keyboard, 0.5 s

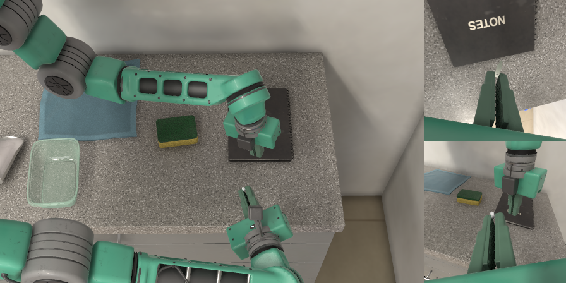R 58 1092 569, -21 24 95, 88 -37 29, 4. L 95 1192 709, 16 99 1, 90 -14 -42, 5. Camera 1248, -1 85 53, 100 1 0

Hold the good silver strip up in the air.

R> a1 w2 x4 L> a40 r21 w2 i2 e19 l6 x5
